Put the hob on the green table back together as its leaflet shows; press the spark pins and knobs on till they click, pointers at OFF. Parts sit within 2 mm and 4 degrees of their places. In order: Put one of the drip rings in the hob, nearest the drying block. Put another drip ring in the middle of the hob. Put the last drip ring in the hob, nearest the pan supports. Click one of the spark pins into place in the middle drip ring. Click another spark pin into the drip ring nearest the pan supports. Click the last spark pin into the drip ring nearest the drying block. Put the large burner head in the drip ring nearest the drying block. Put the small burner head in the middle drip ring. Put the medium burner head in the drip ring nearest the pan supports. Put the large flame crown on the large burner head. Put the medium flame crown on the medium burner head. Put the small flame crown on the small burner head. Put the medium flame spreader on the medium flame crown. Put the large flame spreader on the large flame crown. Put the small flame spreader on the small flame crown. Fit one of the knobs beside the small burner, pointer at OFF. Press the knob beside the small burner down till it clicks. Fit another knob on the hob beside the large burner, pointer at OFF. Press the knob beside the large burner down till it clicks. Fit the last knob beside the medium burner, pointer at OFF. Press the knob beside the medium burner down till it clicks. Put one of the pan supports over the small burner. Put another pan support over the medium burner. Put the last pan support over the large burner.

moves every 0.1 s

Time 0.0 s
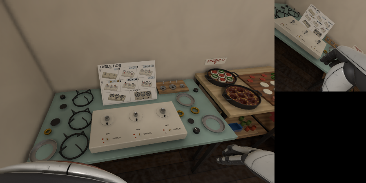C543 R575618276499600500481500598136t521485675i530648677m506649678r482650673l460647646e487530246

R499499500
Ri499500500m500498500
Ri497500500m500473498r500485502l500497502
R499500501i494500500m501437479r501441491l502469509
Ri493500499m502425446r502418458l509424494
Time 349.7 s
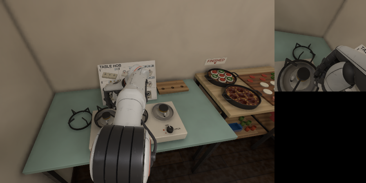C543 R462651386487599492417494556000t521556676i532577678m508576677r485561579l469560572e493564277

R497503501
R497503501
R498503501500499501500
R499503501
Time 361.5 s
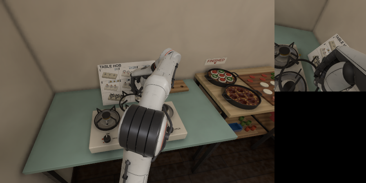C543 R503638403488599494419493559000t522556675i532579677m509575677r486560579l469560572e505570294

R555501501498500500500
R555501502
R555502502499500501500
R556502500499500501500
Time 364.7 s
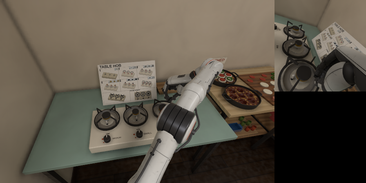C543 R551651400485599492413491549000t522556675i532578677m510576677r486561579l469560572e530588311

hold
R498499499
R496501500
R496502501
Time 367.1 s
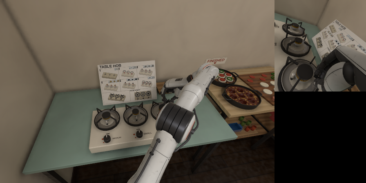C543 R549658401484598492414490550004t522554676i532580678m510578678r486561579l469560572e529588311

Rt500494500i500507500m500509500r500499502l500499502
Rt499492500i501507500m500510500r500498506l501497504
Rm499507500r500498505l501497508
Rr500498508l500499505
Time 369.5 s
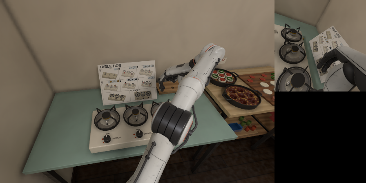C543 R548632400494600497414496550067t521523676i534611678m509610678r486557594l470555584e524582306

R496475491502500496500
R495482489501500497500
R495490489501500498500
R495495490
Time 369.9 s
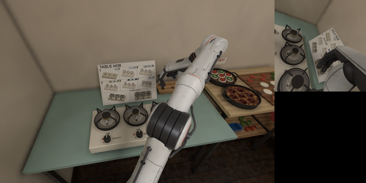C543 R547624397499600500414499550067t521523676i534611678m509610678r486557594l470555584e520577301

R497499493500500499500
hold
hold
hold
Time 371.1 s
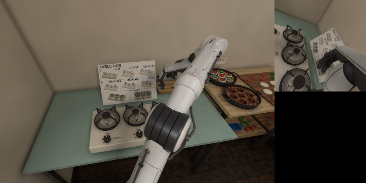C543 R547624395500600500414500550067t521523676i534611678m509610678r486557594l470555584e519576299

done
